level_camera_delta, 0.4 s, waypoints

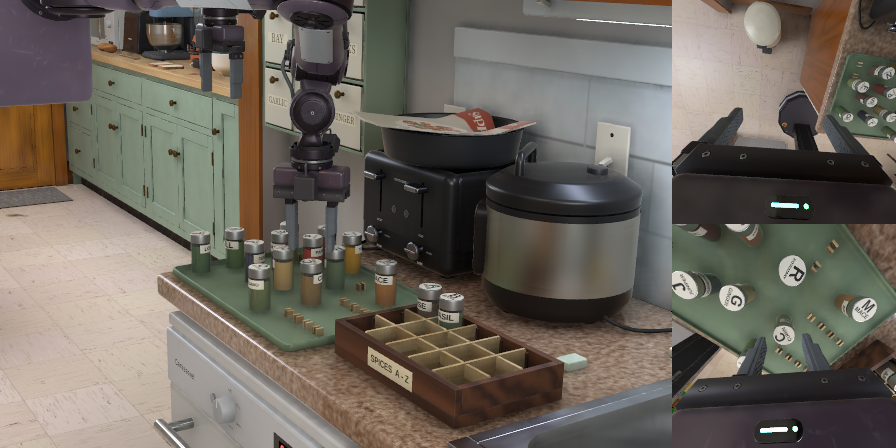R -32 421 1490, 0 100 0, 97 0 -24, 48. L -217 236 1911, 0 100 0, 55 0 -83, 110. Base. Camera 527, 0 25 97, 100 -1 0

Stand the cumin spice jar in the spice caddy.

R500542499500500500500 L500500499 B500500500
